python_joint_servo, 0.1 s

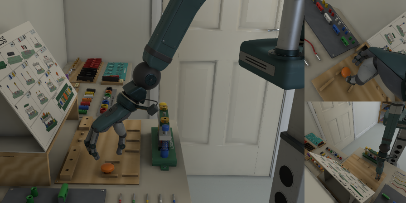R joints -91 62 90 -9 0, 31 628 68, 0 0 -100, -3 100 0, 48, tips 15 15 124, 24 78 125, 7 78 125. Torso joints 770. Base. Camera -808 759 558, 89 -27 -37, -28 -96 3
arm.servo_j([-1.594, 1.084, 1.576, -0.161, -0.003])
arm.gripper.move(0.048)
arm.move_thumb(0.015, 0.015, 0.124)
arm.move_index(0.024, 0.078, 0.125)
arm.move_middle(0.007, 0.078, 0.125)
torso.move(0.770)
base.move(0.000, 0.000, 0.000)

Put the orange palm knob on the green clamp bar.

arm.servo_j([-1.596, 1.116, 1.559, -0.183, 0.000])
arm.move_middle(0.007, 0.079, 0.125)
